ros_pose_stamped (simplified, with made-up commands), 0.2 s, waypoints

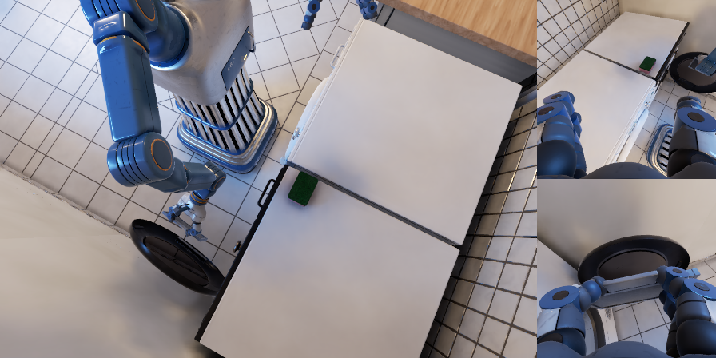R 255 -564 774, -16 -83 -54, -93 31 -20, 59, tips 0 -34 115, 18 41 117, -16 55 119. L 447 53 1176, 49 -64 -60, -82 -56 -7, 115, tips 0 72 116, 15 -71 117, -15 -71 117. Camera 529 -443 1731, -9 15 -98, 89 45 -1
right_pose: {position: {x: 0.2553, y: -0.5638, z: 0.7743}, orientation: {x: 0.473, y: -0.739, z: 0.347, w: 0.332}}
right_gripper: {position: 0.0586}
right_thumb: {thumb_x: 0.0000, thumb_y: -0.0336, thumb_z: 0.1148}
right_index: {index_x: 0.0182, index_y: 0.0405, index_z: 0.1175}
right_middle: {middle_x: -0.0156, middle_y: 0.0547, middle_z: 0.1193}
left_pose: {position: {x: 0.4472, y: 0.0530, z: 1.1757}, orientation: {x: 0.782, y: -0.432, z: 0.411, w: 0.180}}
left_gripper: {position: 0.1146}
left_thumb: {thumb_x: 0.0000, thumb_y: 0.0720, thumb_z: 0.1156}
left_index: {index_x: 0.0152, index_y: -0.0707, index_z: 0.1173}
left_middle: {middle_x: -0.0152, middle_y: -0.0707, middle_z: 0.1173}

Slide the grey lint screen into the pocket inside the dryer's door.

right_pose: {position: {x: 0.2578, y: -0.5638, z: 0.7599}, orientation: {x: 0.482, y: -0.724, z: 0.353, w: 0.344}}
right_gripper: {position: 0.0433}
right_thumb: {thumb_x: 0.0000, thumb_y: -0.0202, thumb_z: 0.1101}
right_index: {index_x: 0.0144, index_y: 0.0183, index_z: 0.1113}
right_middle: {middle_x: -0.0156, middle_y: 0.0551, middle_z: 0.1193}
left_pose: {position: {x: 0.4462, y: 0.0533, z: 1.1761}, orientation: {x: 0.782, y: -0.432, z: 0.411, w: 0.180}}
